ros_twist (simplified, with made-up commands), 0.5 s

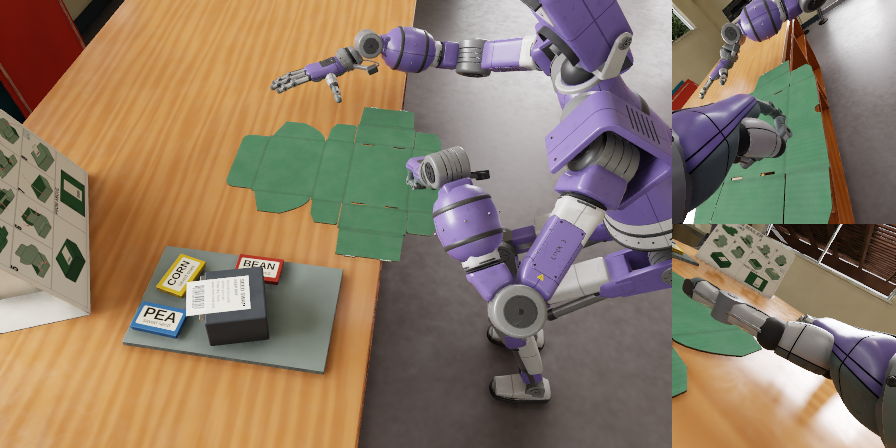R 714 -239 766, 31 27 -91, 85 36 39, 96, tips 123 25 44, 27 143 97, 4 154 101, -18 145 97. L 396 98 797, 3 -6 -100, -34 94 -7, 0, tips 33 -78 95, 29 -109 122, 5 -40 64, -10 -38 59. Base. Camera 467 1089 1737, 8 -68 -73, -99 -14 2

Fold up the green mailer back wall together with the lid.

right_twist: {linear: {x: 0.098, y: -0.051, z: -0.023}, angular: {x: 0.13, y: -0.08, z: -0.22}}
right_gripper: {position: 0.095}
right_thumb: {thumb_x: 0.000, thumb_y: 0.000, thumb_z: 0.000}
right_index: {index_x: 0.000, index_y: 0.000, index_z: 0.000}
right_middle: {middle_x: 0.000, middle_y: 0.000, middle_z: 0.000}
right_ring: {ring_x: 0.000, ring_y: 0.000, ring_z: 0.000}
left_twist: {linear: {x: 0.000, y: -0.001, z: -0.013}, angular: {x: 0.00, y: 0.00, z: 0.00}}
left_gripper: {position: 0.000}
left_thumb: {thumb_x: 0.000, thumb_y: 0.000, thumb_z: 0.000}
left_index: {index_x: 0.000, index_y: 0.000, index_z: 0.000}
left_middle: {middle_x: 0.000, middle_y: 0.000, middle_z: 0.000}
left_ring: {ring_x: 0.000, ring_y: 0.000, ring_z: 0.000}
cmd_vel: {linear: {x: 0.000, y: 0.000}, angular: {z: 0.000}}
